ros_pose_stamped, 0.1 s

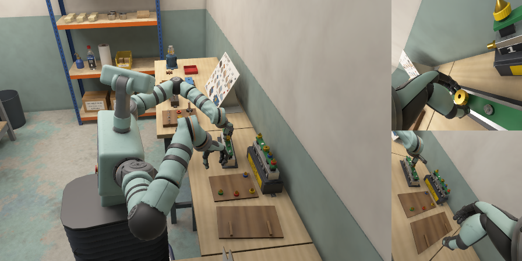R 348 -272 335, 0 0 -100, 98 17 0, 42, tips 13 12 105, 18 66 105, 3 67 105. L 578 177 99, 0 0 -100, -73 -68 0, 36, tips 13 -15 104, 18 -64 105, 3 -64 105. Base. Camera 76 -1029 1002, 22 80 -55, 96 -27 -1
right_pose: {position: {x: 0.3483, y: -0.2725, z: 0.3347}, orientation: {x: -0.642, y: -0.766, z: 0.000, w: 0.001}}
right_gripper: {position: 0.0419}
right_thumb: {thumb_x: 0.0130, thumb_y: 0.0119, thumb_z: 0.1047}
right_index: {index_x: 0.0183, index_y: 0.0662, index_z: 0.1055}
right_middle: {middle_x: 0.0034, middle_y: 0.0666, middle_z: 0.1053}
left_pose: {position: {x: 0.5780, y: 0.1771, z: 0.0986}, orientation: {x: -0.917, y: 0.399, z: 0.000, w: 0.000}}
left_gripper: {position: 0.0365}
left_thumb: {thumb_x: 0.0126, thumb_y: -0.0146, thumb_z: 0.1045}
left_index: {index_x: 0.0181, index_y: -0.0636, index_z: 0.1053}
left_middle: {middle_x: 0.0033, middle_y: -0.0636, middle_z: 0.1049}
base: {forward: 0.0000, left: 0.0000, turn_left: 0.000}

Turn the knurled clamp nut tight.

right_pose: {position: {x: 0.3484, y: -0.2727, z: 0.3347}, orientation: {x: -0.642, y: -0.766, z: 0.000, w: 0.001}}
right_gripper: {position: 0.0424}
right_thumb: {thumb_x: 0.0132, thumb_y: 0.0111, thumb_z: 0.1046}
right_index: {index_x: 0.0183, index_y: 0.0663, index_z: 0.1055}
right_middle: {middle_x: 0.0034, middle_y: 0.0670, middle_z: 0.1054}
left_pose: {position: {x: 0.5783, y: 0.1771, z: 0.0986}, orientation: {x: -0.917, y: 0.400, z: 0.001, w: 0.000}}
left_gripper: {position: 0.0354}
left_thumb: {thumb_x: 0.0127, thumb_y: -0.0164, thumb_z: 0.1045}
left_index: {index_x: 0.0181, index_y: -0.0622, index_z: 0.1054}
left_middle: {middle_x: 0.0033, middle_y: -0.0631, middle_z: 0.1048}
